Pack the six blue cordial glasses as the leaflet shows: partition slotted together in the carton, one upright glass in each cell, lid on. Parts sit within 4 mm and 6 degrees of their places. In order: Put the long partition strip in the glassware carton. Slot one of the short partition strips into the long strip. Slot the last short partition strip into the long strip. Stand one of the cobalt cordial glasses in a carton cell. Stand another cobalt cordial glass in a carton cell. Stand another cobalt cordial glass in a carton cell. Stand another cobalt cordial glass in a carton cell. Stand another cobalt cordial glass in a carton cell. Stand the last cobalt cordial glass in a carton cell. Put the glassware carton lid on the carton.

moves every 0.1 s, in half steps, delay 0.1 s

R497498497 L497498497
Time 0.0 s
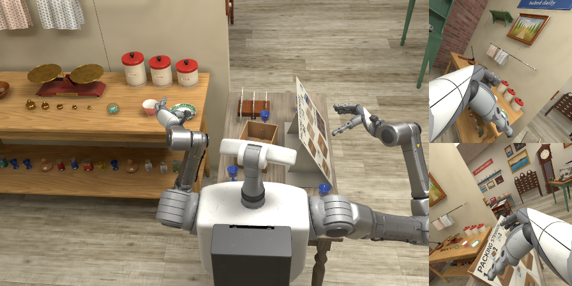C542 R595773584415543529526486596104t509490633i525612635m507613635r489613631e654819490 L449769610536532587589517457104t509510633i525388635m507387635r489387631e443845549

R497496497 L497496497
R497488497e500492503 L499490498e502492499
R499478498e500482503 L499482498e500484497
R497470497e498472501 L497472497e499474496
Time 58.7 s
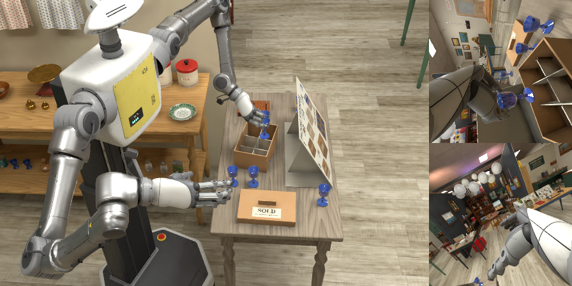C542 R482706450559543568579487440104t509490633i525612635m507613635r489613631e373752430 L533810631576565507489501599024t514479634i517426635m507452568r489453560e487708704

Lt501485497
L497500500t501485497
Lt501485497
L497504500503500500500t501485497
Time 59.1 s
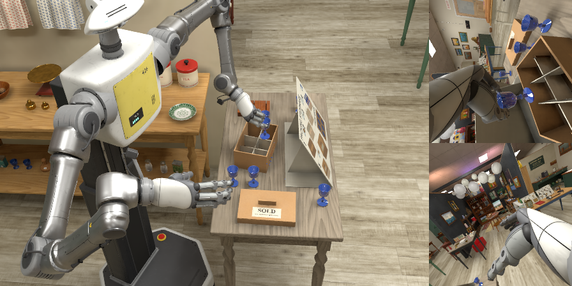C542 R482706450559543568579486440104t509490633i525612635m507613635r489613631e373752430 L533810631576565508489501599024t514478634i516425636m507452568r489453560e487708704

L498512494506500500500t501485497
L496526490507500502500t501485497e510528494
L498540494t501485497
L499552496t501485497
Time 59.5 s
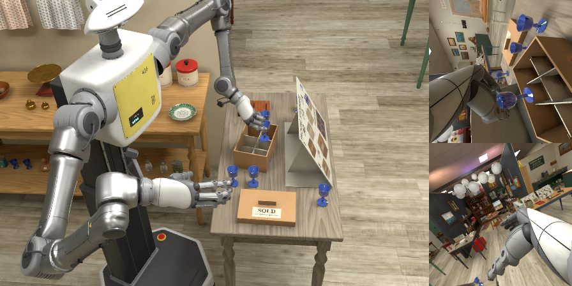C542 R482706450559543568579487440104t509490633i525612635m507613635r489613631e373752430 L533816630575565510489497599024t514478634i516425636m507452568r489453560e489713703

L498564501t501485497
L497568503t501485497
L497566503t501485497
L497554500t500485497
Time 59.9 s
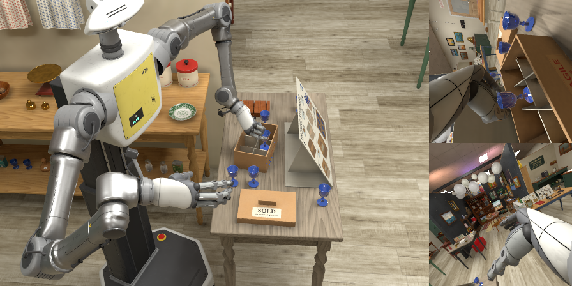C542 R482706450559543568579486440104t509490633i525612635m507613635r489613631e373752430 L533830630575565510489497599024t514478634i516425636m507452568r489453560e488726702

L497536500t500485497
L498524501t500485497
L497516500t500485497
L498510501t500493499i501508498
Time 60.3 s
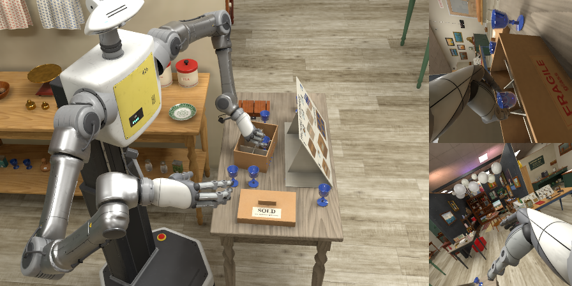C542 R482706450559543568579487440104t509490633i525612635m507613635r489613631e373752430 L533836630575565510489497599024t514478634i516425636m507452568r489453560e488732701

L497506500t500500499i500501500
Lt500501500i500499500
hold
Lt500500501i500499500
Li500499500
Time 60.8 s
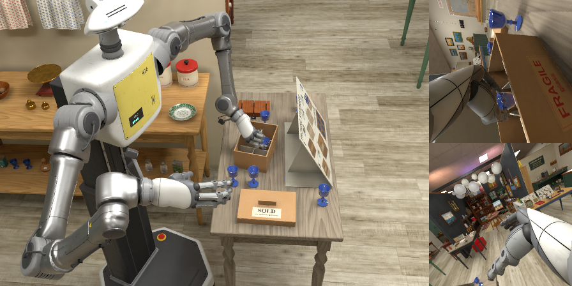C542 R482706450559543568579486440104t509490633i525612635m507613635r489613631e373752430 L533837630575565510489497599027t513481634i516424636m507452568r489453560e487732700

Lt499504500i500495500m500500501
Li500494500m500501506r500502505
Lt500502500
Lt500499500i501498500m500500507r500501506
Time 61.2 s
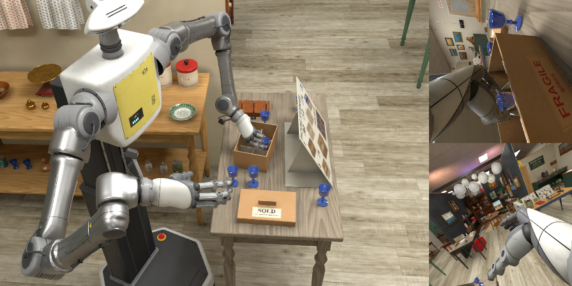C542 R482706450559543568579487440104t509490633i525612635m507613635r489613631e373752430 L533837630575565510489497599033t513484634i515418636m507453573r489455564e488732700

L499500498m499500506r500501506
Lt500497500m499500505r500501505
Lr500501504
Lm500500502
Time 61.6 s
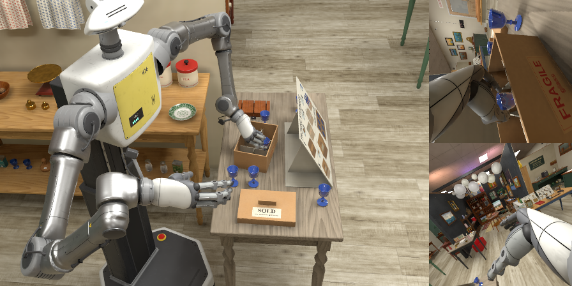C542 R482706450559543568579487440104t509490633i525612635m507613635r489613631e373752430 L533837630575565510489497599030t513482634i517417636m506453579r489456570e488733700

hold
Lt500501500i500499500
L498496501t500502500i500498500
L498492501
L498480501
